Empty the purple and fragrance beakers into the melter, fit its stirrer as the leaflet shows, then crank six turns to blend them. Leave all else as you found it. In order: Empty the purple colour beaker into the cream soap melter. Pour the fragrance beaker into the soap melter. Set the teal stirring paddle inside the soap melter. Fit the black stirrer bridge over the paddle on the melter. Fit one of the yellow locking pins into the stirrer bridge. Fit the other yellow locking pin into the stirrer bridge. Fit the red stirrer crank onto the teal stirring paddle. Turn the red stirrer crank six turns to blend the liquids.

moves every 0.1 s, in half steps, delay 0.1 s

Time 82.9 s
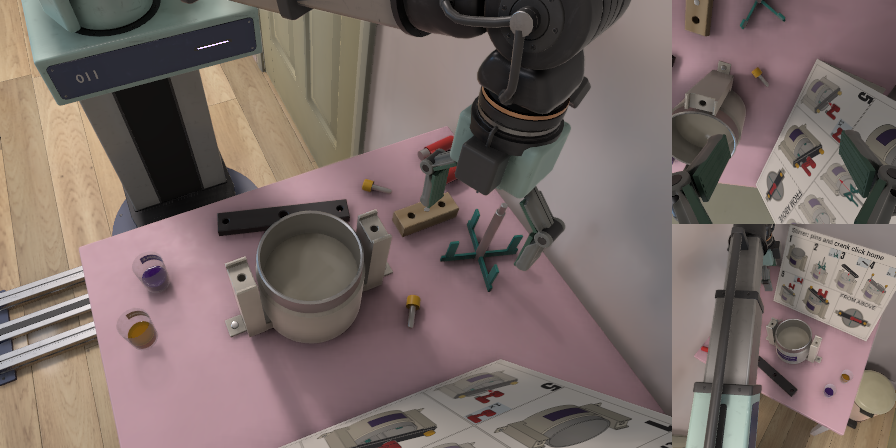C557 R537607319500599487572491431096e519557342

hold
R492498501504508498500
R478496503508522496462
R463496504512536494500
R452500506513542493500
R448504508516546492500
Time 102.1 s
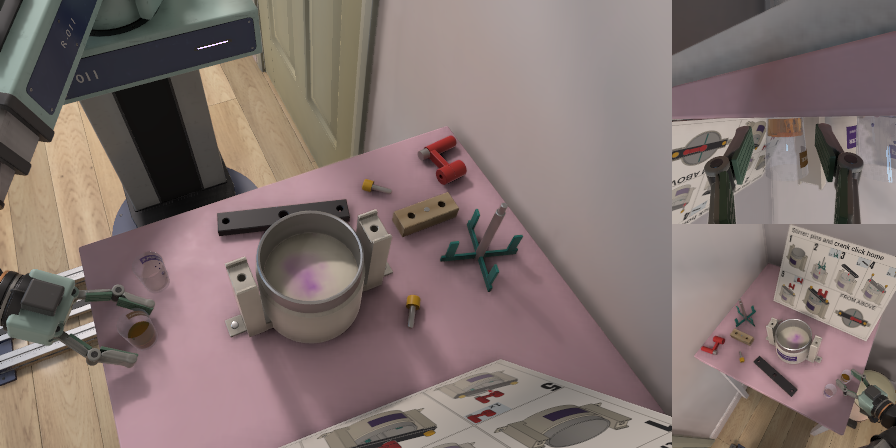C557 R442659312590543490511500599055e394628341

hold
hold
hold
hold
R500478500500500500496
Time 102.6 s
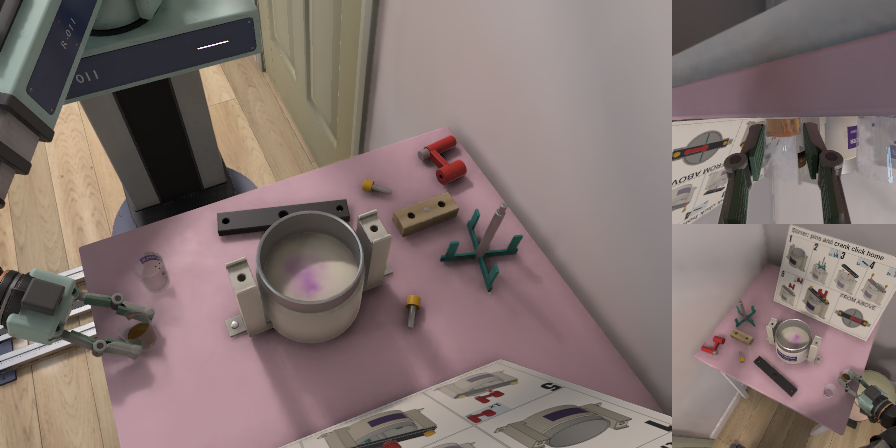C557 R442659312590543490511500599036e394628342

R502454501498498499500
R509422502490490500500
R519402505482482501500
R542388508472476501500
R564386512466472501500
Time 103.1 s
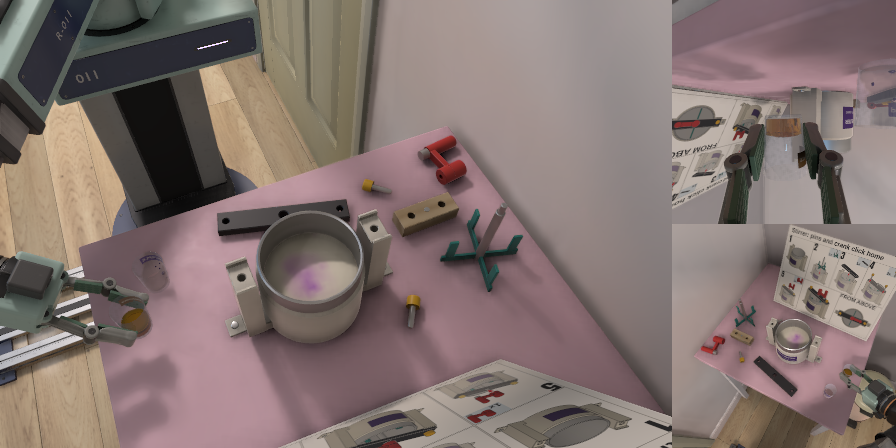C557 R444644312590543493503509600035e397615341

R586394517464470500500
R604406520464470500500
R618422522466470498500
R627434523466470498500
R634450524465470496500
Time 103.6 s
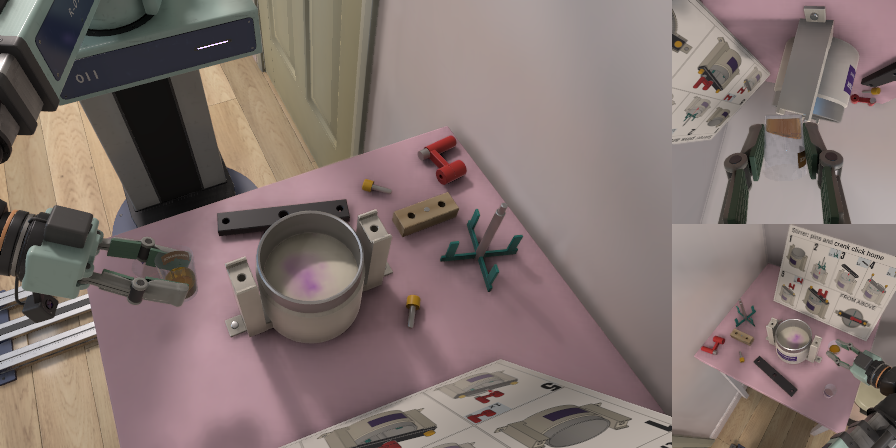C557 R466624316590543502482533593035e414600340

R637464524465470496500
R638482525464468494500
R635500525465470496500
R612524519469474494500
R583540514475478496500
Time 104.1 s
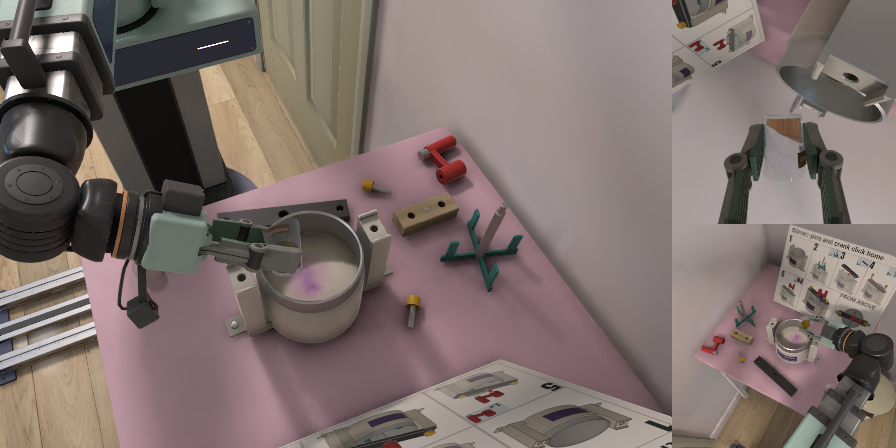C557 R494621321590543511464555576035e437597339

R545536507484486498500
R520522503491492498500
hold
hold
hold
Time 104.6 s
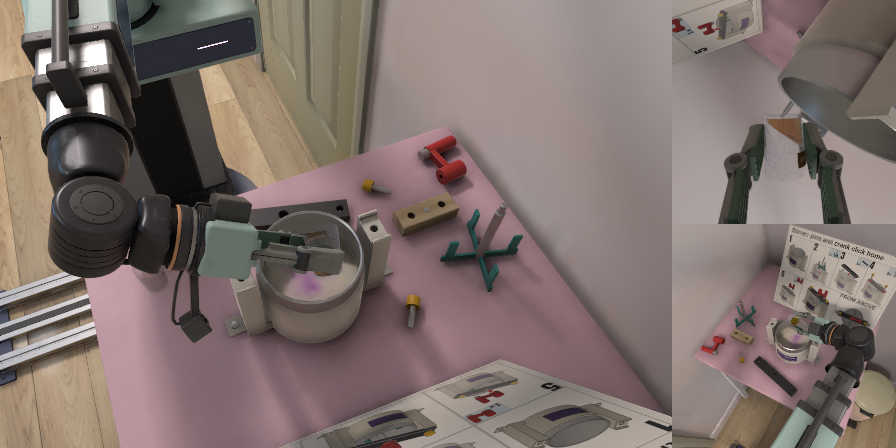C557 R500626322590542514461561569035e442601338

hold
R500500500478490495500
R500500500455478493500
R500500500429466490500
R500500500414460486500
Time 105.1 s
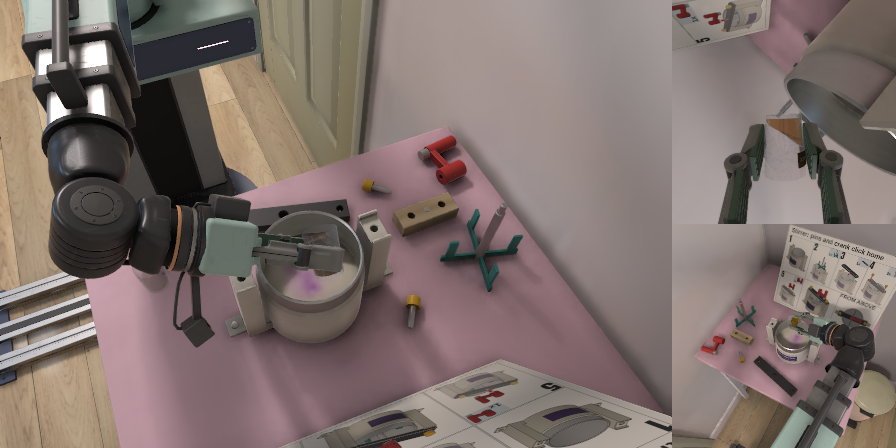C557 R500626322590542514457575551035e442601338

R500500500406456484500
R500500500403454485500
R500500500401454483500
R500500500401454483500
R500500500401454483500
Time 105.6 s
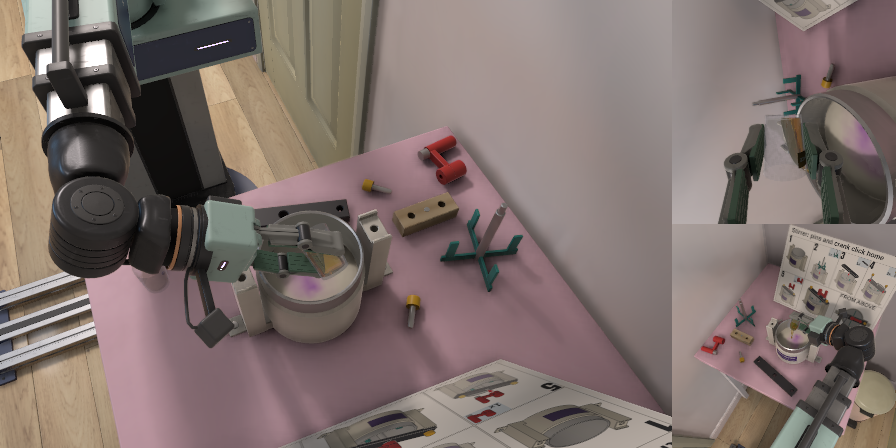C557 R500626322590542514462589476035e442601338

R500500500400454485500
R500500500400452485500
R500500500403454485500
R500500500416460487500
R500500500435470489500
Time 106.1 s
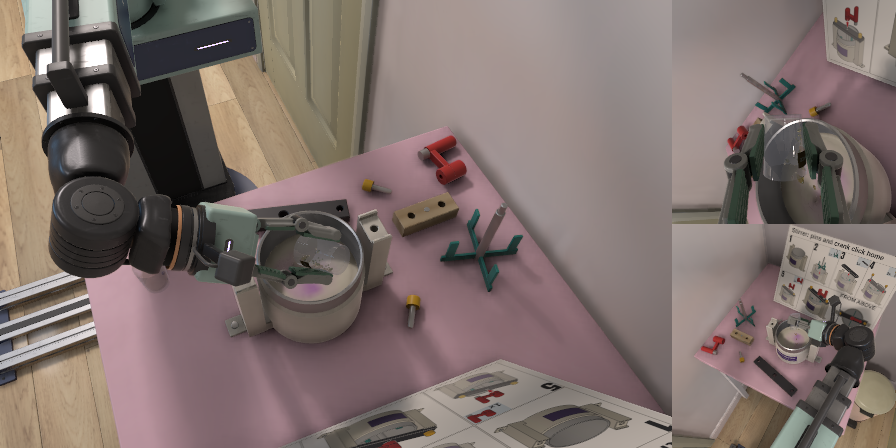C557 R500626322590542514488552416035e442601338

R500500500459482493500
R500500500480490497500
hold
hold
hold
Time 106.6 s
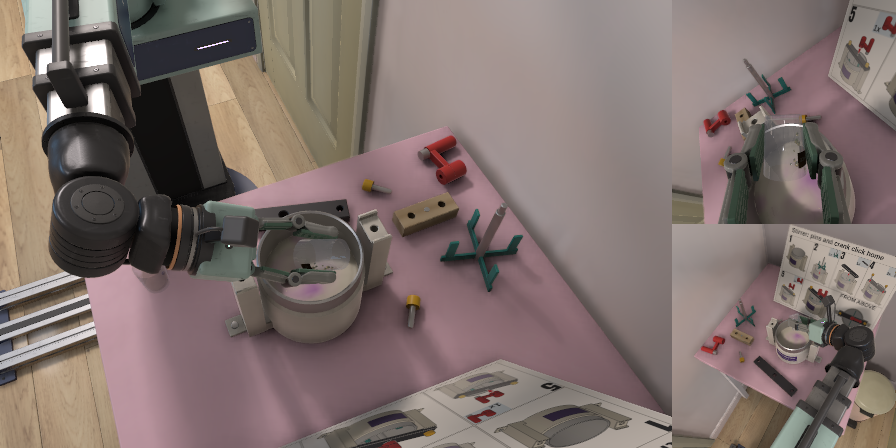C557 R500626322589542514497536407035e442601338

hold
hold
hold
hold
hold
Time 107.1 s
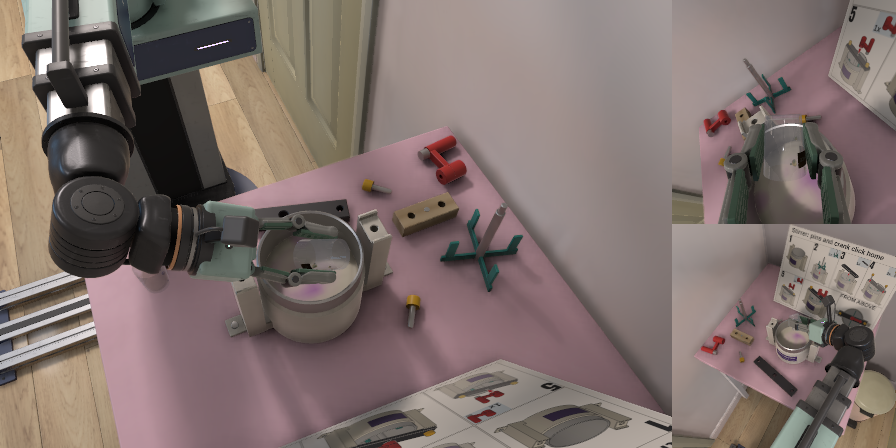C557 R500626322589542514497536407035e442601338

hold
hold
R500500500523512503500
R500500500548524507500
R500500500574536513500
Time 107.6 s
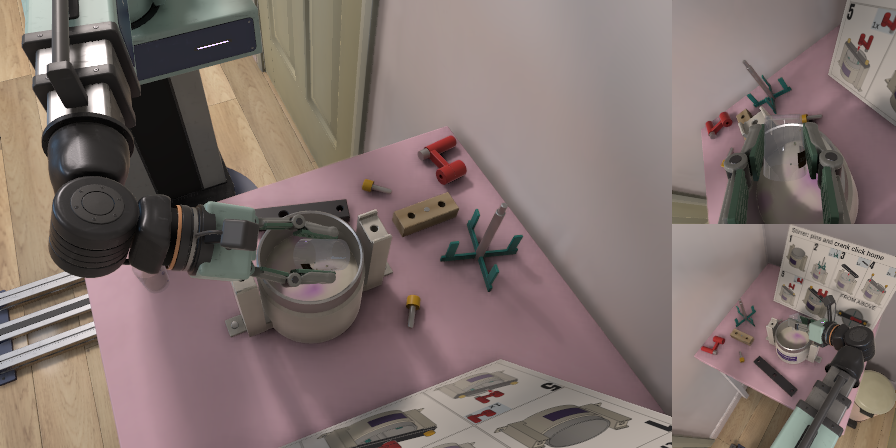C557 R500626322590542513491546412035e442601338

R500500500590542515500
R500500500600546515500
R500500500604548516500
R500500500604548516500
R500500500604548516500
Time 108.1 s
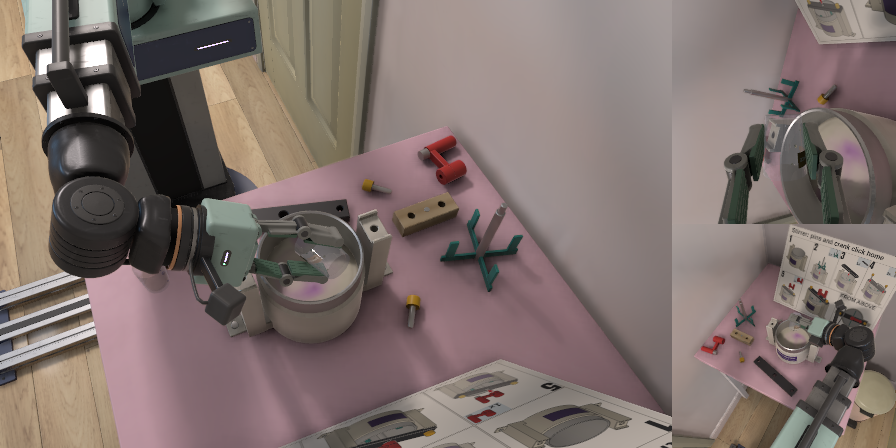C557 R500626322590542514464588469035e442601338

R500500500603550518500
R500500500602548516500
R500500500587542515500
R496498499570534512500
R480486497552526508500
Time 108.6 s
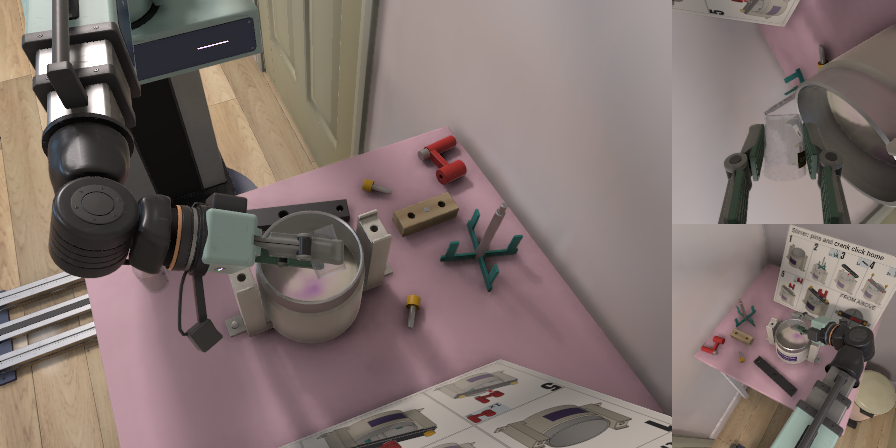C557 R499626322590542514456580541035e441601338

R458474492539524505500
R429472487535524504500
R406476484535526504500
R388486481538528504500
R382496478538528504500
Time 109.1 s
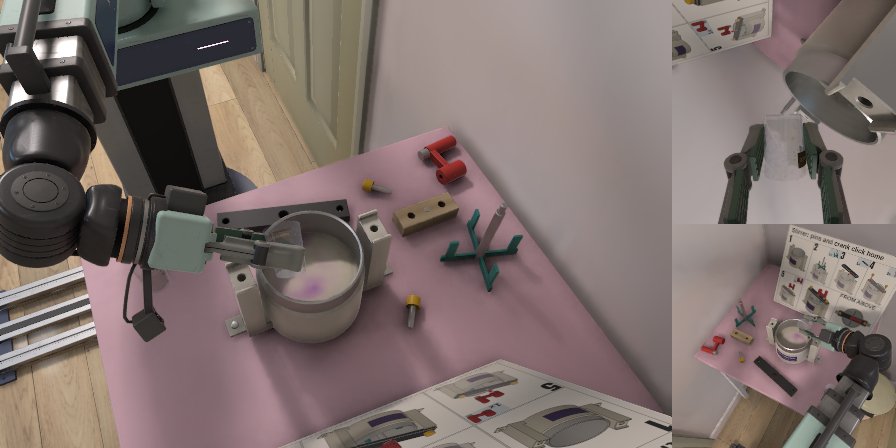C557 R485621319590542509464563569035e429598339

R382508478538530504500
R384518480539530502500
R385532481539530502500
R388544481539528502500
R397560482539528502500
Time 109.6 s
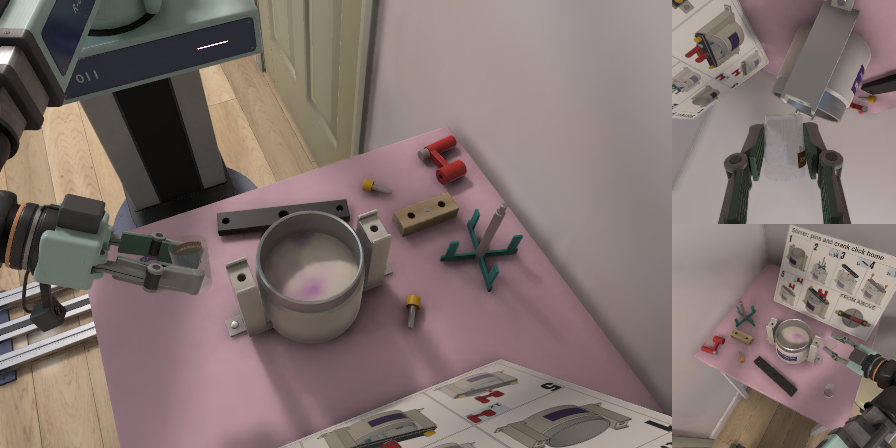C557 R460625315591542501481540590035e409601340

R407572483538530500500
R420588485538530500500
R436600488538530500500
R453608491538528500500
R469610494536526500500
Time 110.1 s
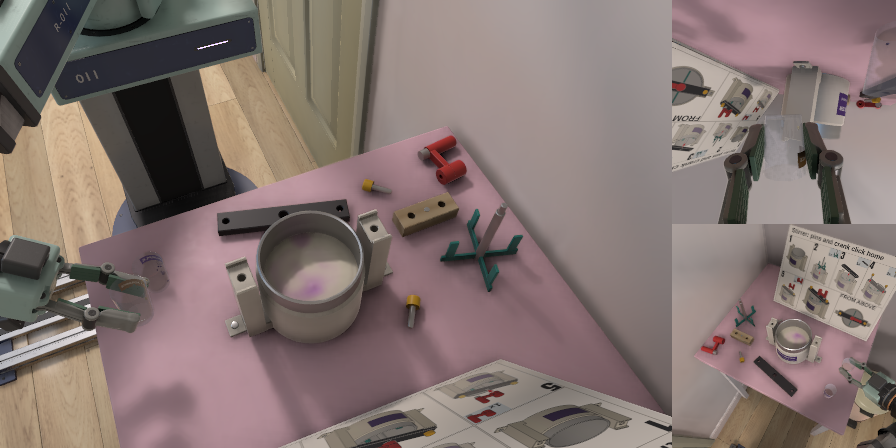C557 R444643312591541494501513599035e396616341

R482596496526520500500
R491578498517514501500
R497550500
R500528500504502501523
hold
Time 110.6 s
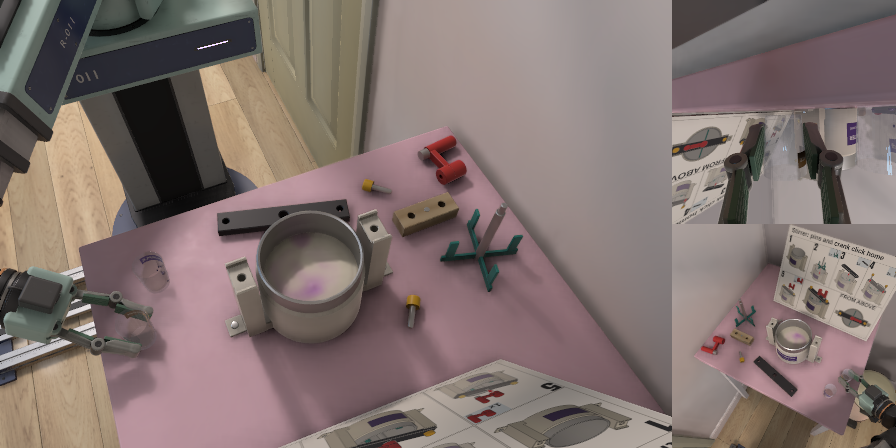C557 R442658312590542490511500599035e394628341

hold
hold
hold
hold
R478484503
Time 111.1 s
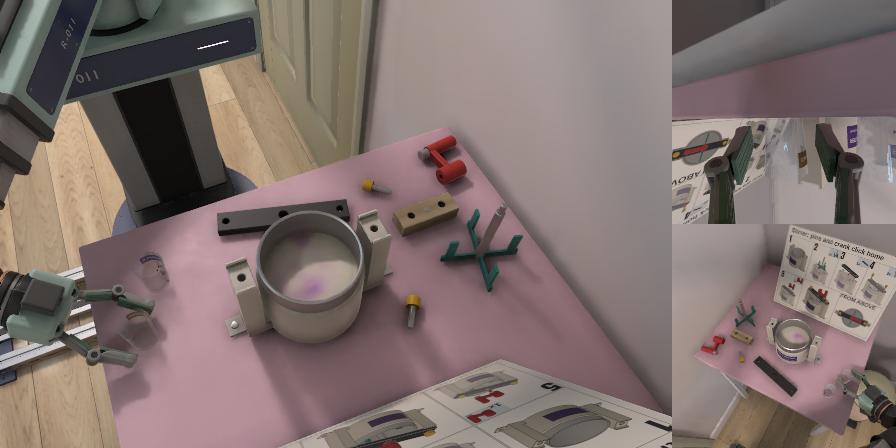C557 R442659312590542490511500599058e394628341

R461466505499500502500
R457432507501502508500
R469404506503502515486
R493382509504502524500
R517374514505504527500
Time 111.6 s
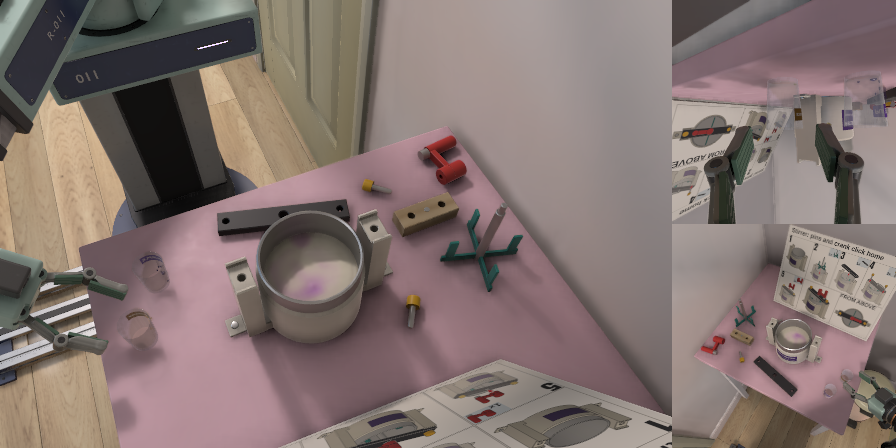C557 R435644313587549490512499599058e391613343

R545376520505504529500
R569386526506504528500
R592402529506504528500
R609420533505506527500
R622440535503506528500
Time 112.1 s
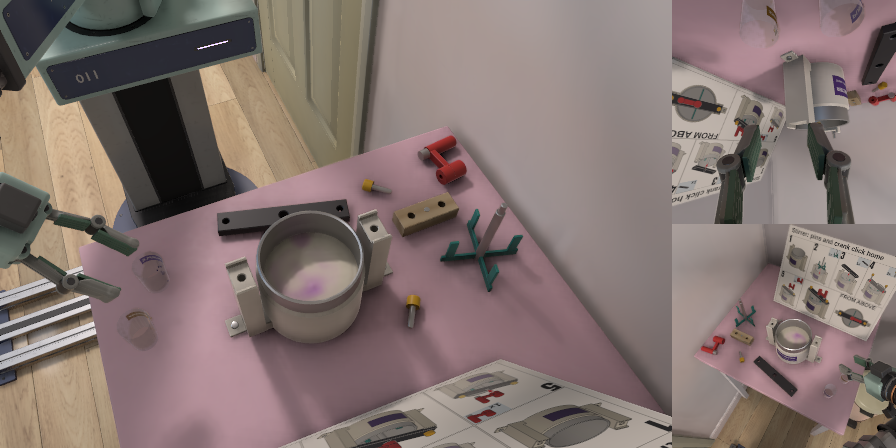C557 R452620319572568490516498599044e408587348

R628456537503504528500
R633470538503504528500
R636480538505504529500
R636490538506506528500
R636496538505506527500
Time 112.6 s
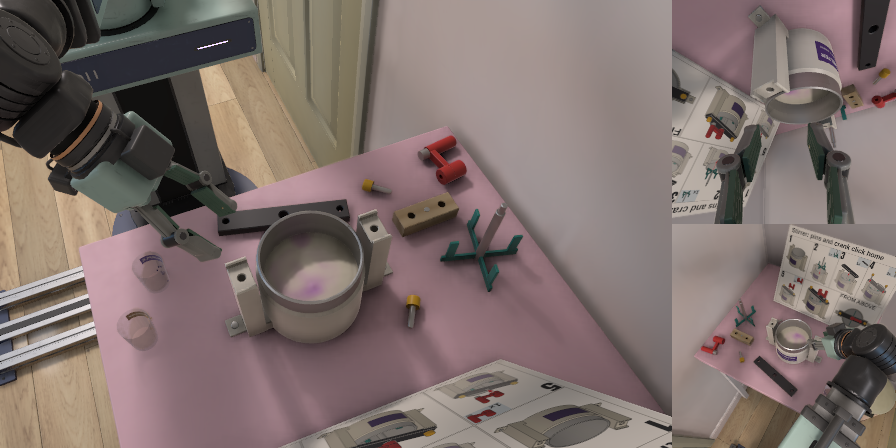C557 R477615326557582491519498598044e438575354

R636504538503506528500
R636508538503504528500
R637514536503504528500
R637518536503504525500
R636522538502504517500
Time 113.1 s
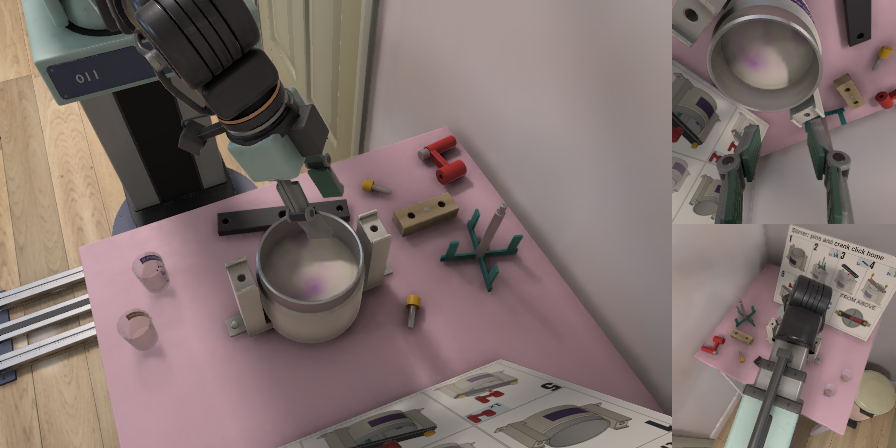C557 R506617333539592491523500597044e470572358

R636524538
R635528535
R635530535
R635532535
R632534535
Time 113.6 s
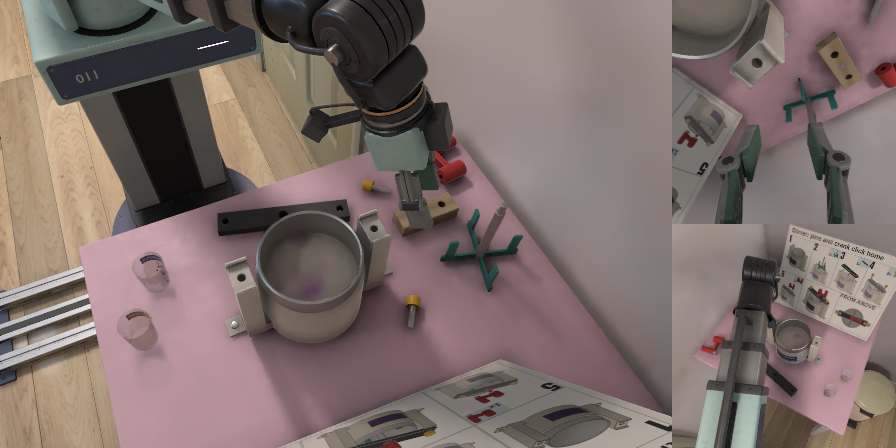C557 R534623340535593491524500597044e497575362

R618532532
R597528525
R562518515
hold
hold
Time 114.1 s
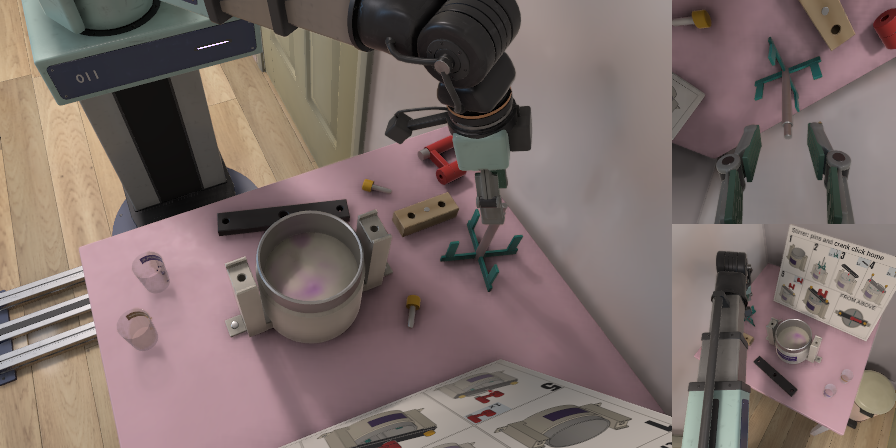C557 R553628345535593491524500597044e513579365

R502500501
hold
hold
R506518499
R511538499502500501500
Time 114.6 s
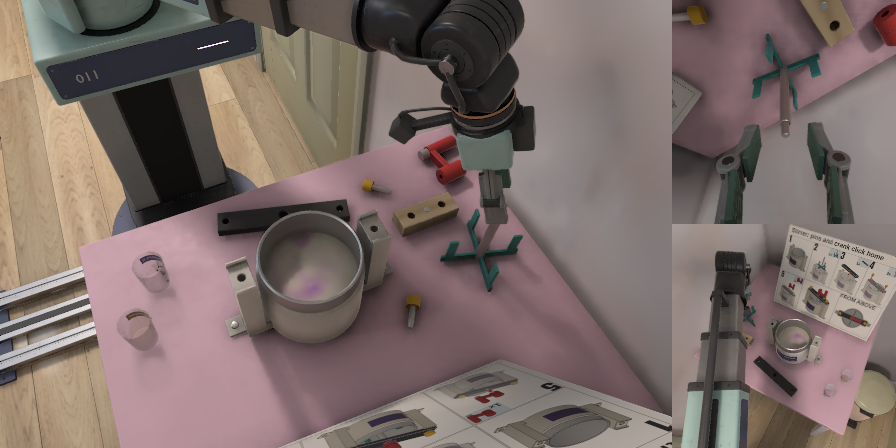C557 R553630345535593491524500597044e513580365

R517554498
R517556498
R512544497
R507528498
hold
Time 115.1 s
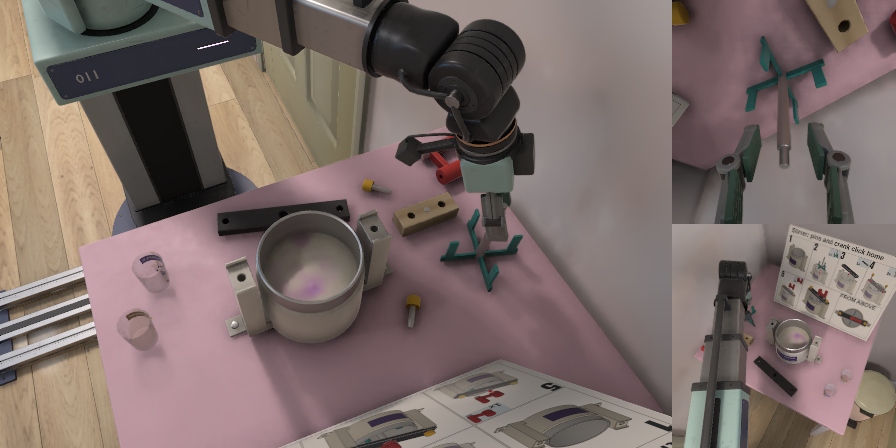C557 R556639345535593492524500597045e516588364

hold
hold
R500500500500500500460
R500500500500500500460
R500500500500500500460
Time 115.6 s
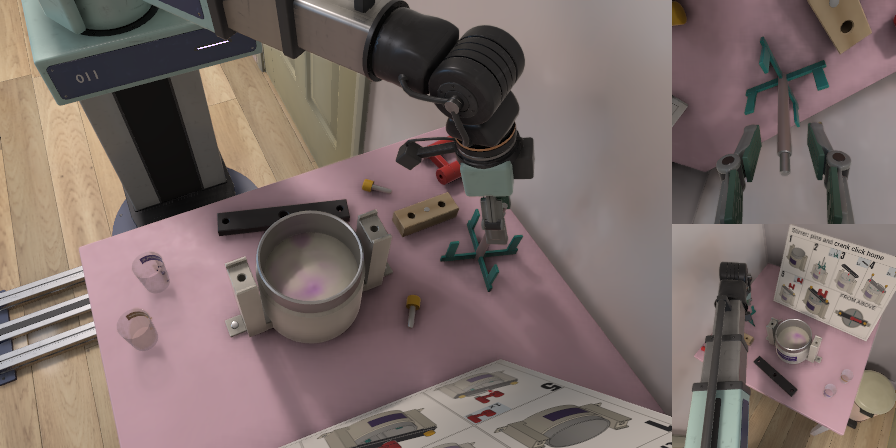C557 R556639345535593492524500597039e516588364

hold
R500500500500500500471
hold
hold
hold
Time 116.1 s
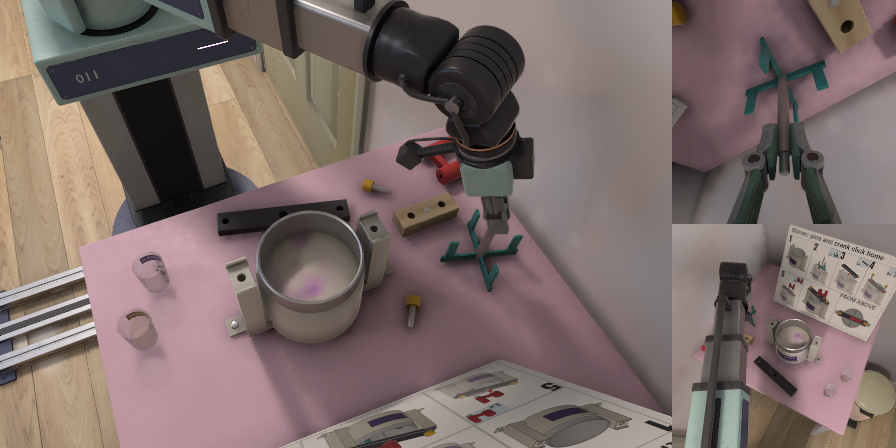C557 R556639345535593492524500597012e516588364

hold
hold
R500480500
R500458500
R496428499
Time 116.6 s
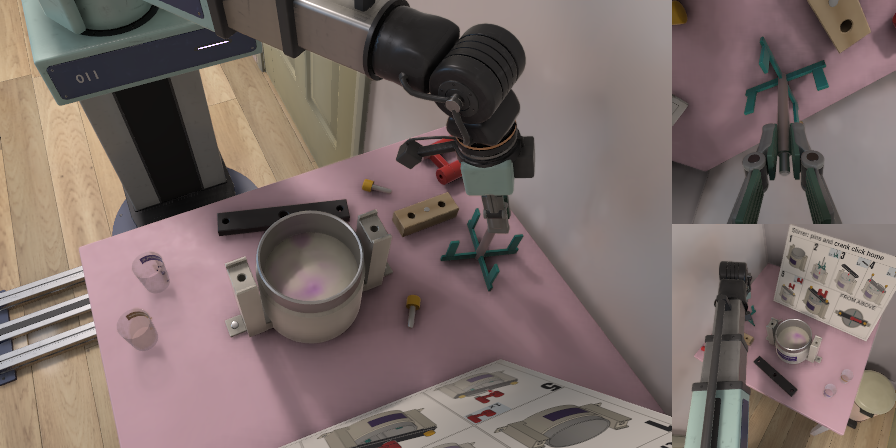C557 R556637345535593492524500597012e516586364

R491406498
R477392494
R460384489
R440390483500498500500
R422400477
